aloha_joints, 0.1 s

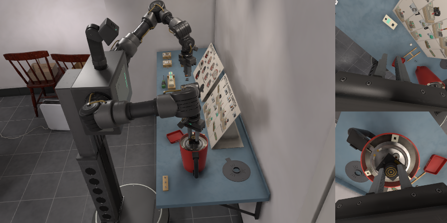R joints 102 7 -114 104 -66 6 129, 473 -58 206, 0 0 -100, -84 54 0, 30. L joints 130 50 -126 120 -74 19 14, 447 366 341, 0 0 -100, 63 -78 0, 20. Torso joints 832. Base. Camera 473 -1154 1219, -9 79 -61, 100 5 -7
[2.271, 0.875, -2.205, 2.096, -1.296, 0.337, 0.237, 0.18, 1.779, 0.115, -1.984, 1.809, -1.147, 0.109, 2.247, 0.27, 0.832, 0.000, 0.000, 0.000]

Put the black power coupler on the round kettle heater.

[2.271, 0.878, -2.206, 2.096, -1.296, 0.337, 0.233, 0.18, 1.778, 0.114, -1.984, 1.811, -1.147, 0.103, 2.250, 0.19, 0.832, 0.000, 0.000, 0.000]
